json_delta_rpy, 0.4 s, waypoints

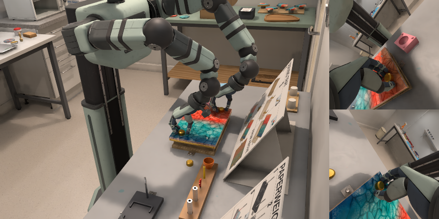R 383 -98 65, -1 0 -100, -93 -37 1, 28, tips 13 20 105, 18 59 105, 4 61 105, -10 55 102. L 434 117 66, -1 -1 -100, 93 36 -1, 27, tips 13 -18 105, 17 -59 105, 2 -56 105, -10 -53 102. Base. Camera 903 -894 700, -52 70 -49, 82 56 -7

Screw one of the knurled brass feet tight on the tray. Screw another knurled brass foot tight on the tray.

{"right": {"position": {"x": 0.5, "y": 2.8, "z": 0.0}, "rotation": {"roll": -0.4, "pitch": 0.0, "yaw": 45.9}, "grip": 0.45, "thumb": {"thumb_x": -0.7, "thumb_y": -5.9, "thumb_z": -0.1}, "index": {"index_x": -0.9, "index_y": 4.7, "index_z": 0.0}, "middle": {"middle_x": 0.0, "middle_y": 3.0, "middle_z": 0.0}, "ring": {"ring_x": 0.0, "ring_y": 8.5, "ring_z": 0.0}}, "left": {"position": {"x": -1.1, "y": 1.7, "z": 0.0}, "rotation": {"roll": 0.3, "pitch": -0.3, "yaw": 46.0}, "grip": 0.45, "thumb": {"thumb_x": -0.8, "thumb_y": 2.7, "thumb_z": -0.5}, "index": {"index_x": -0.2, "index_y": -4.1, "index_z": 0.0}, "middle": {"middle_x": 1.0, "middle_y": -9.0, "middle_z": 0.0}, "ring": {"ring_x": 0.0, "ring_y": -11.4, "ring_z": 0.1}}, "base": {"forward": -0.1, "left": -0.2, "turn_left": 0.0}}
